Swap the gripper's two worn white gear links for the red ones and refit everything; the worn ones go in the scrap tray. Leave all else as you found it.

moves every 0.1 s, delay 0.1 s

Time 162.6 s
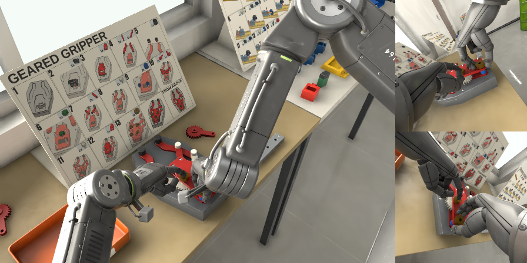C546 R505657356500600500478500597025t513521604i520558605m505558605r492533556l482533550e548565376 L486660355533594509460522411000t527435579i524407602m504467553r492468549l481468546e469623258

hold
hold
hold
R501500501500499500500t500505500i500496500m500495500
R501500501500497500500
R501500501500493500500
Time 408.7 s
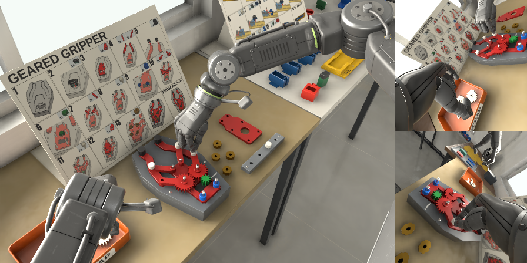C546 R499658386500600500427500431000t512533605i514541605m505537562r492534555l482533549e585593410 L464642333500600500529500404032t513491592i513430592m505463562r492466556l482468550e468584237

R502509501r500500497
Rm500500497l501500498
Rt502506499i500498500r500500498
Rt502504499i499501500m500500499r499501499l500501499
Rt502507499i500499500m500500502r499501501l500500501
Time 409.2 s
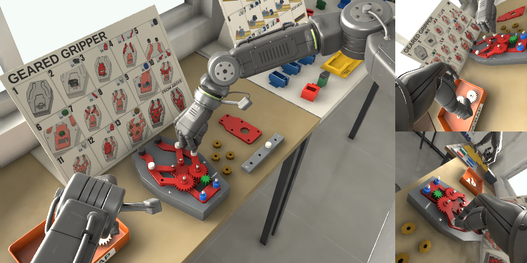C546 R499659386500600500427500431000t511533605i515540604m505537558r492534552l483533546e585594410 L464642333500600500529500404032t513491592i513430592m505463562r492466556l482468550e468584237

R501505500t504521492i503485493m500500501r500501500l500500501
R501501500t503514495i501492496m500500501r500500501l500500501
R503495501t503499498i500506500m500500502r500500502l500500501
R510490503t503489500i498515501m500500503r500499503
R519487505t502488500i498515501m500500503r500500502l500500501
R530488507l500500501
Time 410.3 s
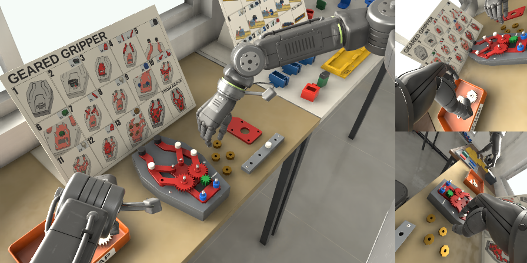C546 R518656392500600501427500431012t512522605i512556606m505537562r492534556l482533550e605593413 L464642333500600500529500404032t513491592i513430592m505463562r492466556l482468550e468583237

R557509515e554508495
R559511516
R559512516499501499500
R555513515
R543514511
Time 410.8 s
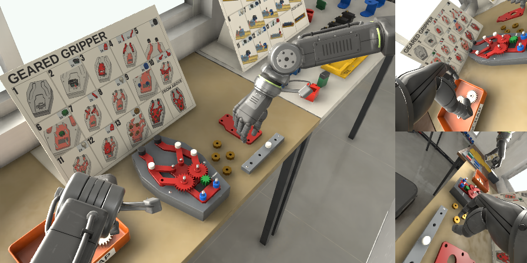C546 R538659398500600500427500432012t512522605i512556606m505537562r492534556l482533550e627598410 L464642333500600500529500404032t513491592i513430592m505463562r492466556l482468550e469584237

R528513507
R515510503
R506505501
hold
hold
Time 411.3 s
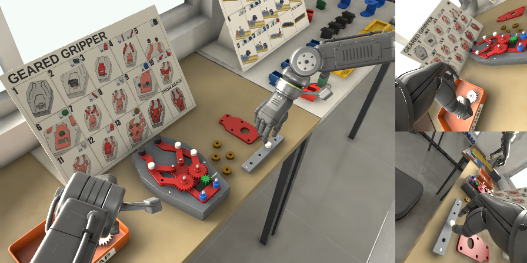C546 R547664401500600500427500432012t512522605i512556606m505537562r492534556l482533550e633600408 L464642333500600500529500404032t513491592i513430592m505463562r492466556l482468550e468584237

hold
R500504499
R500508499501499500500
R500512499
R500512499
R500512500
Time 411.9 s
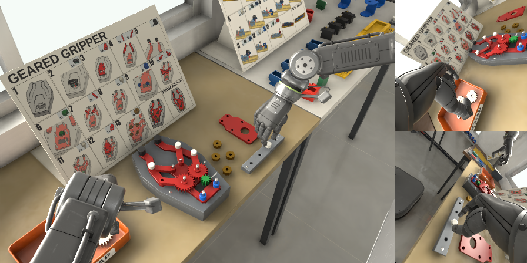C546 R547667401501600500427501431012t512522605i512556606m505537562r492534556l482533550e632600408 L464642333500600500529500404032t513491592i513430592m505463562r492466556l482468550e468584237

R501510499
R501507499
hold
hold
hold
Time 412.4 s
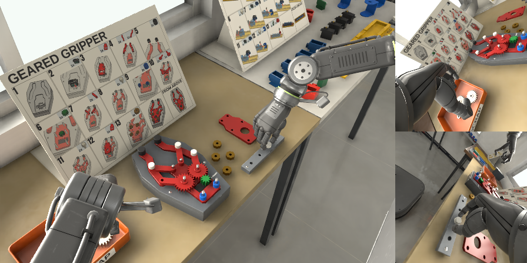C546 R547670401501600501427501431012t512522605i512556606m505537562r492534556l482533550e631601408 L464642333500600500529500404032t513491592i513430592m505463562r492466556l482468550e468584237

Rt500503500i500496500
Rt500506500i500494500
hold
Rt501503499i501496499
Rt501507498i502491497m500500498r500500498l501500499
Rt501512496i502488495m500500497l501500498
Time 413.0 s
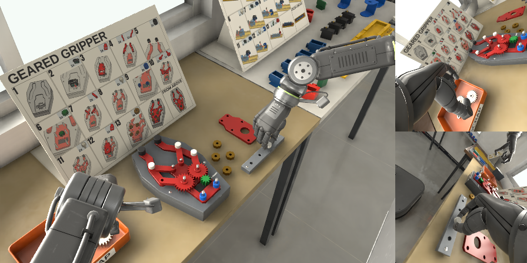C546 R547670401501600501427501431004t513527604i513551605m505537562r492534555l482533549e631601408 L464642333500600500529500404032t513491592i513430592m505463562r492466556l482468550e468584237

Ri502489496r500500497
Ri501490497m500500497l500500498
Rr500500498l500500498
Rm500500497r500500498
Ri502489496r500500498l501501498
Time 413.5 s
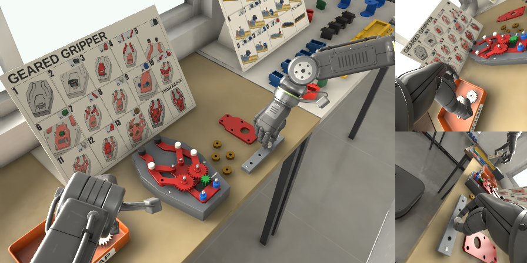C546 R547670401501600501427501431003t512528604i513550605m505537557r492534551l482533546e631601408 L464642333500600500529500404032t513491592i513430592m505463562r492466556l482468550e468584237

hold
Rm500500498r500500498l500500498
R500497499
R500494499t502511497m500500498r500500498l500500498
R500488499
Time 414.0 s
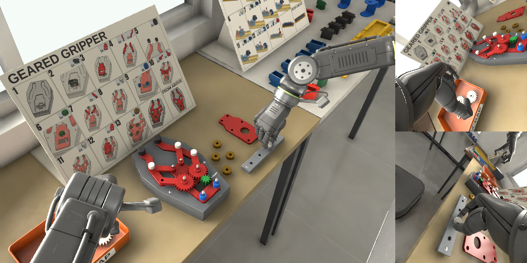C546 R547669401501600501427501431003t512527604i513550605m506537555r492534549l482534544e631601408 L464642333500600500529500404032t513491592i513430592m505463562r492466556l482468550e468584237

R501482499m500501498r500501499l500501499
R493476495
R478472488
R461471479e466486511
R448473472r499501499l500501500e452481513
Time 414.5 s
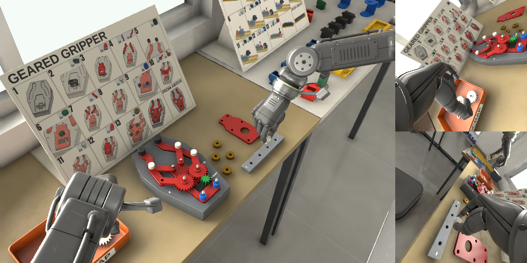C546 R542660398501600501427501432004t513527604i513550605m506538553r492534548l482535543e628598409 L464642333499600500529500404032t513491592i513430592m505463562r492466556l482468550e468584237

R442476469e444479512
R440478467e440481509
R441479468e439483505
R443481469e440484501
R445485470e441486497
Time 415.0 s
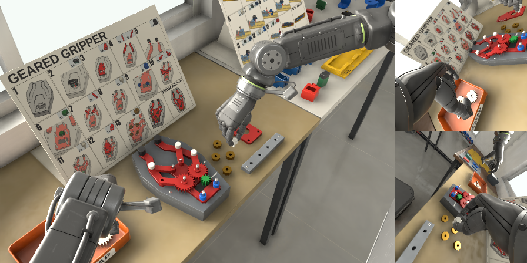C546 R518652386501600501427502431004t513527604i513550605m506538553r491535547l482535543e605591412 L464642333499600500529500404032t513491592i513430592m505463562r492466556l482468550e468584237

R445490470e442490494
R444495470e439493490
R441500468e437497486
R440503468e435499481
R441506468e438504478
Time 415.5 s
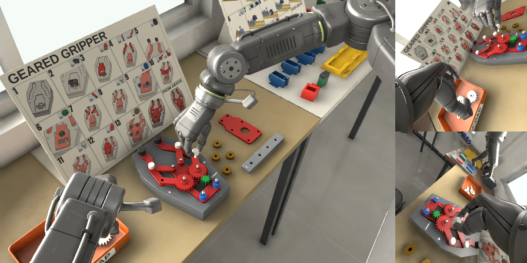C546 R496650374502600501427502431004t513527604i513550605m506538553r491535547l482535543e580587408 L464642333499600500529500404032t513491592i513430592m505463562r492466556l482468550e468584237

R451510474500500502500e450508480
R468516482e467511486
R484516491
R495512497
hold
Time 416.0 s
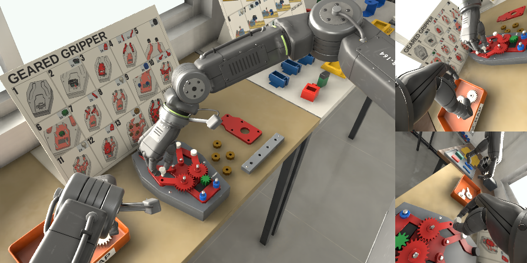C546 R482655366501600500427501431004t513527604i513550605m506538553r491535547l482535543e567590402 L464642333500600500529500404032t513491592i513430592m505463562r492466556l482468550e469584237

hold
hold
hold
R501502500496500500500
R501504501493500499500
R501506501
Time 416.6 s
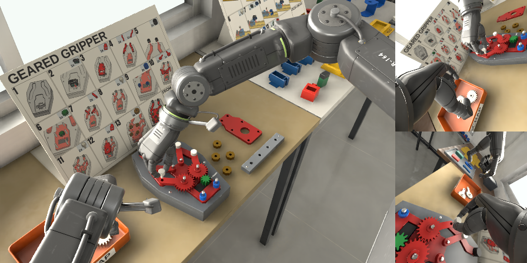C546 R482656366500600498427499431004t513527604i513550605m506538553r491535547l482535543e567592403 L464642333500600500529500404032t513491592i513430592m505463562r492466556l482468550e468584237

R501506501496499499500
R501505500498494500500
R501504500499487500500
R501503500499482500500t502512496i501490497r500501500
R501502500500481500500
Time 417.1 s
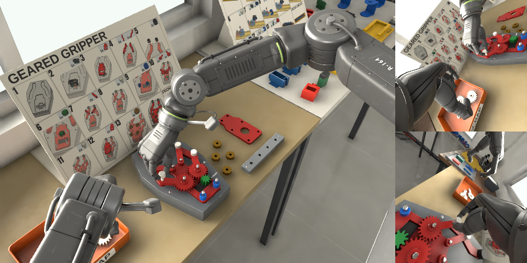C546 R482658367502600494433497426004t513527604i513550605m506538553r491535547l482535543e565598403 L464642333500600500529500404032t513491592i513430592m505463562r492466556l482468550e468584237

R501502499500492500500
R501501499500505500500e500497500
R502502499500515500500
R502502500500519500500
R501501500500515501500
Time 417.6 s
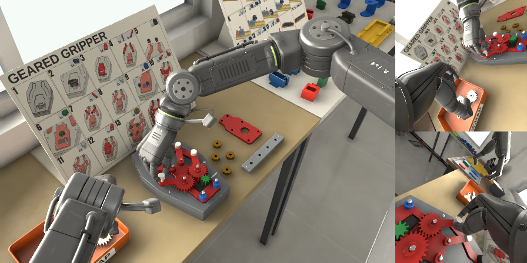C546 R482659367502600494432497426003t513528604i513551606m506538553r491536547l482535543e566597403 L464642333500600500529500404032t513491592i513430592m505463562r492466556l482468550e468584237

hold
hold
hold
hold
R502501499504500500500t501513496i502486495
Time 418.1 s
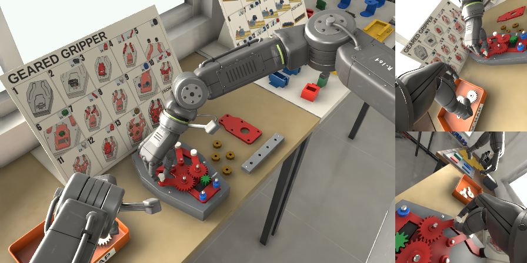C546 R482659367501600493427496432003t513528604i513551606m506538553r491536547l482535543e567596403 L464642333500600500529500404032t513491592i513430592m505463562r492466556l482468550e468584237

R501502499507500501500t501516494i503483493
R501504499
R501504499t501517494i503482493
R501505500t502517494i503483493
R501505500
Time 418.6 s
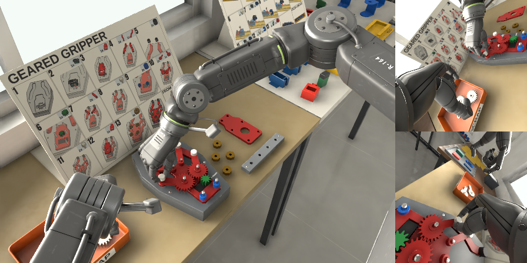C546 R482661367500600499427500432003t513528604i513550605m506538553r491536547l482535543e566594403 L464642333500600500529500404032t513491592i513430592m505463562r492466556l482468550e468584237

R501505500
hold
hold
hold
hold
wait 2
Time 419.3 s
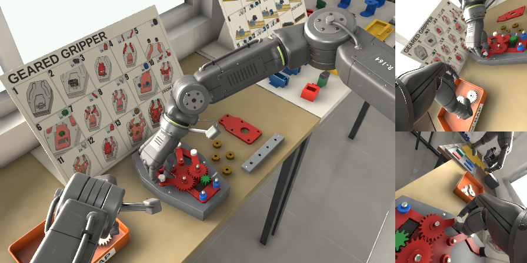C546 R482661367500600500427500432003t513528604i513550605m506538553r491536547l482535543e566595403 L464642333500600500529500404032t513491592i513430592m505463562r492466556l482468550e468584237

Rt501511497i502490497
Rt500502500i500498500
Rt500499500i500501500
Rt500499500i500501500
Rt500498500i500502500
Rt500497500
Ri499502500
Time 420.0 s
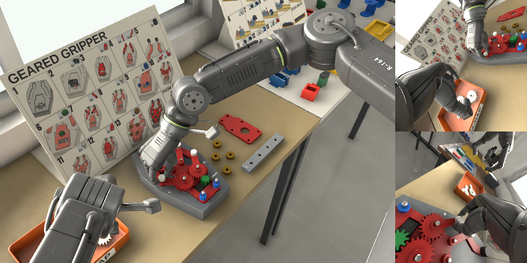C546 R482662367500600500427500432007t512526604i513553606m506538553r491536547l482535543e566595403 L464642333500600500529500404032t513491592i513430592m505463562r492466556l482468550e468584237

Rt501497500
hold
hold
R501497500
R501494500t500501500
R501489500i500500499
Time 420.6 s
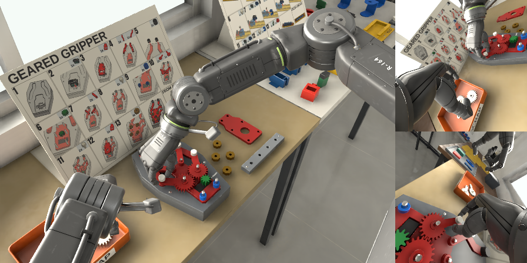C546 R482661367500600500427500432011t513523604i512554606m506538553r491536547l482535543e566595403 L464642333500600500529500404032t513491592i513430592m505463562r492466556l482468550e468584237

R501486499i500501499m500500503r500499503l500500502
R501486499i500501500m500499506l500498504e500492499
Rm500499503r500497504l501497504e498492498
R501495500t500499500m500499505r500498503l501498504
Rm500500505r500499503l500500502
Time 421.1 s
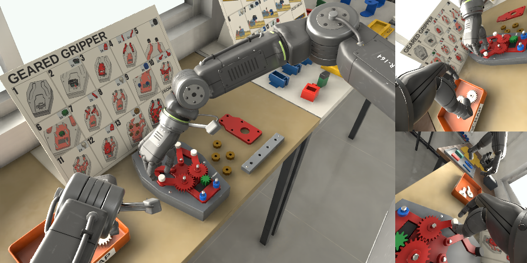C546 R482657367500600500427500432010t513524604i513556605m506537558r491533552l482533547e566592403 L464642333500600500529500404032t513491592i513430592m505463562r492466556l482468550e469584237

Rl500500502
Rr500500502
Rt500501500i500498500r500501502l501500502
Rt500504500i501494500
hold
Rt500504500i501494500
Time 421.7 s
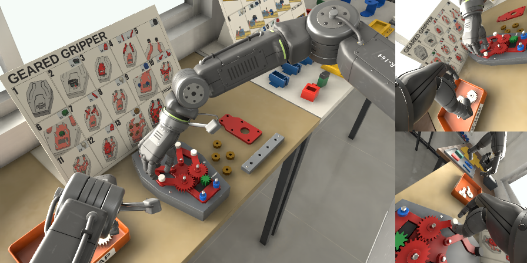C546 R482657367500600500427500432007t513525604i513552606m506537562r491534555l482533550e566592403 L464642333500600500529500404032t513491592i513430592m505463562r492466556l482468550e469584237

Rt500503500i501494500
Rt500503500i500494500
Rt499503500i500494499
Rt499504500
Rt500504500
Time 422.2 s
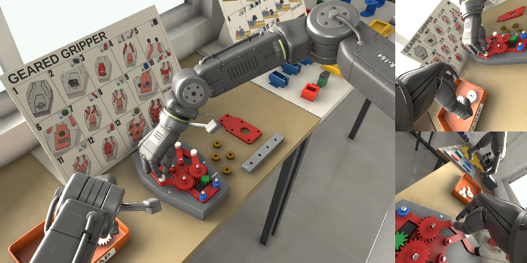C546 R482657367500600500427500432000t512530604i514542605m506537562r491534555l482533550e566592403 L464642333500600500529500404032t513491592i513430592m505463562r492466556l482468550e469584237

R501502499t500504500
R501505499t500504500
R501507500t500505500i500499500
R501507500t501504499i501496499
R501508500t502511496i502489496m500500498r500500498l500500498
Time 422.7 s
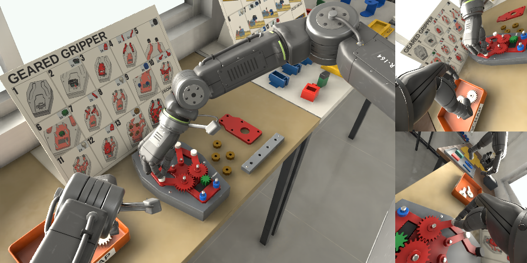C546 R482658367500600499427499432000t512534605i514544606m506537562r491534555l482533550e566592402 L464642333500600500529500404032t513491592i513430592m505463562r492466556l482468550e468584237

R501509500t502517493i503481492m500500497
Rt502518492i503480491r500500498
Ri503481491m500500497r500500498l501500498
Rr500500498
Rm500500497r500500498l501500498
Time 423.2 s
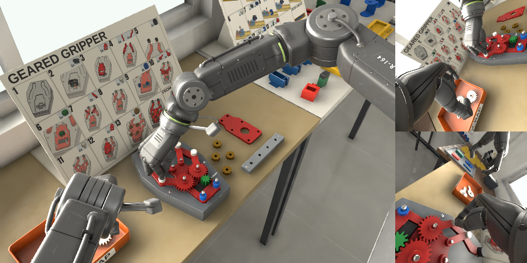C546 R482659366500600499427499432000t511534604i515540604m506537558r492534552l483533547e566593402 L464642333500600500529500404032t513491592i513430592m505463562r492466556l482468550e468584237

Rr500500498l500500498
Rt504519492i503484492m500500497r500500498l500500498
Rr500500498l500500498
Rm500500498r500501498
Rm500501498r500501498l500501498
R501502501
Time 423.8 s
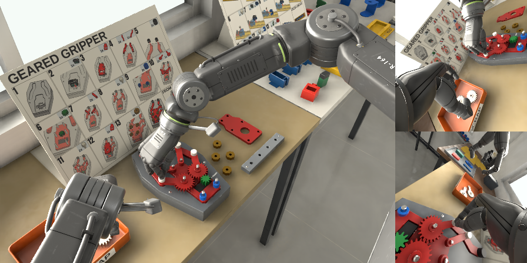C546 R482659366500600499427499432000t510534604i515539604m506538553r492535548l482534543e566593402 L464642333500600500529500404032t513491592i513430592m505463562r492466556l482468550e468584237

R501496501r500501499
R504489504l500501499
R508482507501499500500t503510498i501494498l500501500
R515480514t504510497m500499502r500500501l500500501
R522484520500499500500t504507498i501497499m500499503r500500502l500499502
R528490528500499500500t503503500i500501501m500499505r500499504l501499504
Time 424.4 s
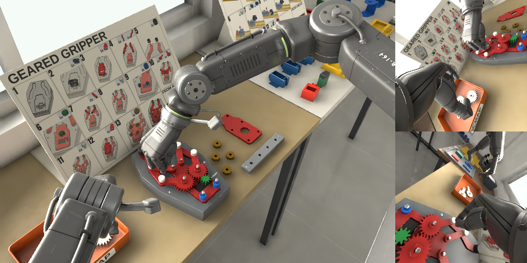C546 R485654370500600500428500431000t510534605i515541605m506537554r492535549l482534544e571591405 L464642333500600500529500404032t513491592i513430592m505463562r492466556l482468550e469584237

R532495533t502507498i500497499m500500505r500499504l501499504e534503514
R530498531500498500500t503513496i501490496m500500503l500500502e529502511
R525498526t502511496i501492497m500500501r499500500
R517499516t503513496i502490496m500500499l500500499
Rt503513495i502489495m500500498r500501498
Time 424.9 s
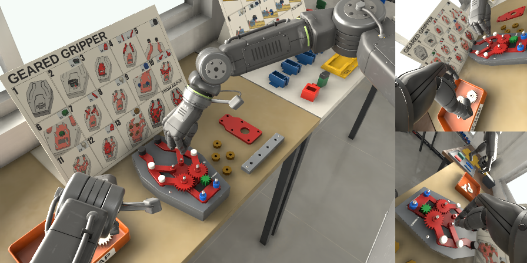C546 R496652382499600500429500430000t510535605i514542605m506537559r491534552l482534547e583591409 L464642333500600500529500404032t513491592i513430592m505463562r492466556l482468550e469584237

Rt504515494i502487494m500500497l500500498
Rt504516494i502485494r500501498
Rt505519492i503482491m500500498r500500498l500501498
Rt505515494i501485493m500500498r500500498
Rt504499501i498502501m500500501r500500501l501500501
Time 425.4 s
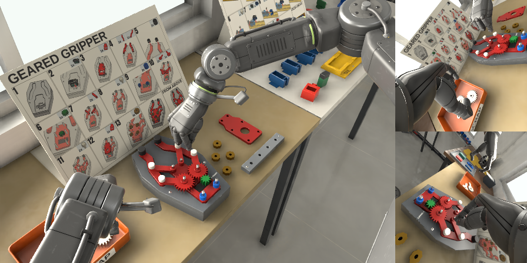C546 R497653383500600500429500430000t507540603i516537604m506537555r492535549l482534545e583591410 L464642333500600500529500404032t513491592i513430592m505463562r492466556l482468550e469584237

Rm500500503l500500501
Rt505495502i499509502
Rt505484503i499520504m499499515r500500502l500500501
Rt505470503i501535503m498516538r500499503l501499502
Rt504464500i504538500m499538544r500498503l501499502
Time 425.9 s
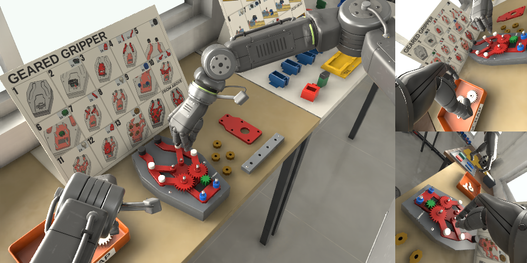C546 R497653383500600500429500430012t511523607i514558608m505537576r492535552l482534546e583591410 L464642333500600500529500404032t513491592i513430592m505463562r492466556l482468550e469584237

Rt502468497i504530497m501547531r500499503l500499503
Rt501479496i504517497m501534510l500499503
Ri503509497m501518500r500500502l500500501
Rm500510499l500500501
R502499500t500501500i501499500m500499499
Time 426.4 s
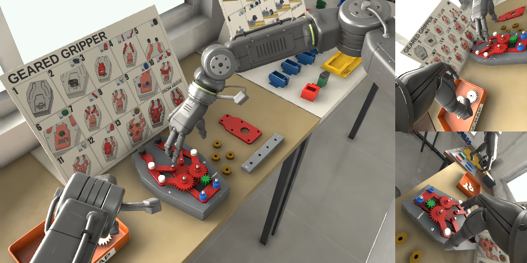C546 R497653383500600500429500430081t513490603i520586605m505588605r492534556l482533550e583591410 L464642333500600500529500404032t513491592i513430592m505463562r492466556l482468550e469584237

R506500505t500504501i500497500m500495500
R512501511t500507501i500498500
R521503521500499500500t500506501i500500499m500497500
R529504529t500504500i500502498
R533506534500498500500i501503498
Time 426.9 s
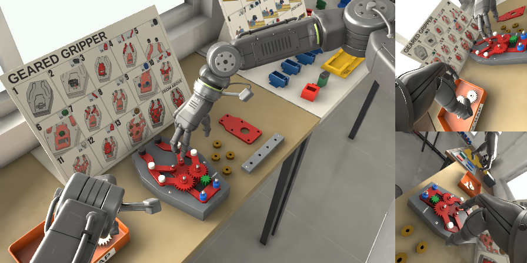C546 R503654389500600500429500429070t513498605i519579607m505581605r492534556l482533550e589593411 L464642333500600500529500404032t513491592i513430592m505463562r492466556l482468550e469584237

R535507535i501507498m500499500e529507505
R535510536500498499500t500507501i500504499m500496500r500500499l501500499
R535513536t499500500i500504498m500499500r500501500l501500500
R538518538500498499500t500499500i500501499m500501500r500501500
R540522541i500502498r500500501
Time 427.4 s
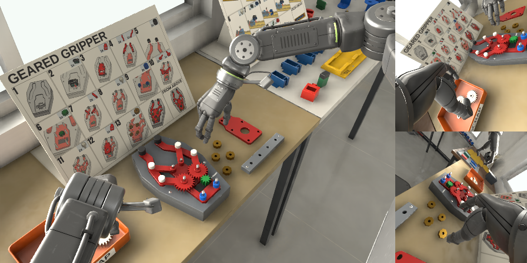C546 R517659405500600500431500427068t512499605i519580607m505580605r492534556l483533550e601597413 L464642333500600500529500404032t513491592i513430592m505463562r492466556l482468550e469584237

R541524542500498500500i500502498e525513500
R540524541t500499500i501503498e520510500
R533522533i501503498
R523519522501499499500t500505500i500506498m500498500r500500499
R512513512t500512501i500502499m500494500r500500498l500500498
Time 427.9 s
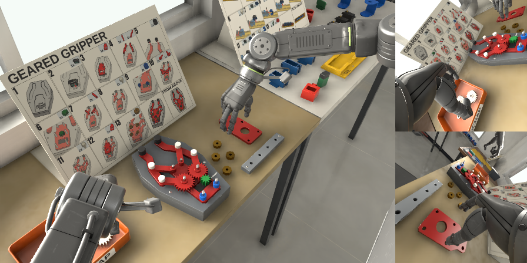C546 R530667418500600499432499426068t513499605i520579607m505580605r492534556l483533550e610602413 L464642333500600500529500404032t513491592i513430592m505463562r492466556l482468550e468584237

R505507504t501519500i500498500m500491500r500500497
Rt500495499i500501498m500502500r500500501l500500501
Rt500489499i500501498r500500501l500500501
Ri501504498l500500501
hold
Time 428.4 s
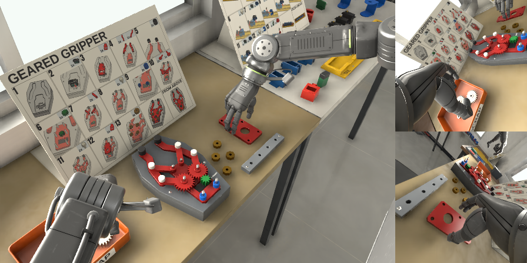C546 R531669420501600500433500426067t513500605i520579606m505580605r492534555l482533550e610602413 L464642333500600500529500404032t513491592i513430592m505463562r492466556l482468550e468584237

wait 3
R500499499
hold
hold
R500504499500500501500
R500510499
R501513499
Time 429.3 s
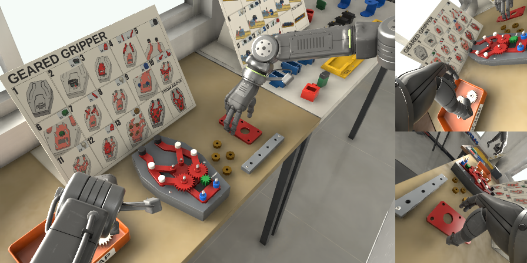C546 R531671420500600500433500426069t513498604i520581606m505580605r492534555l482533550e609603413 L464642333500600500529500404032t513491592i513430592m505463562r492466556l482468550e468584237

R501513499
R501509499
hold
hold
hold
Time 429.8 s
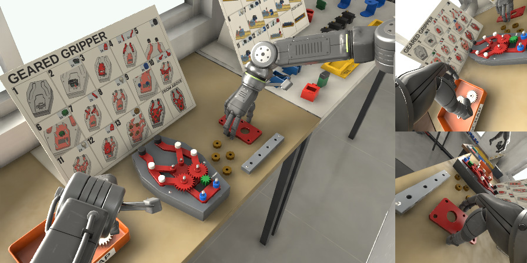C546 R531674419499600500433499426069t513498604i520581606m505580605r492534555l482533550e609604413 L464642333500600500529500404032t513491592i513430592m505463562r492466556l482468550e468584237

Rt500505500i500496500m500494501
hold
Rt500505500
R501500500t500505500i500496500m500495500
R501499500m500495500
Ri500496500
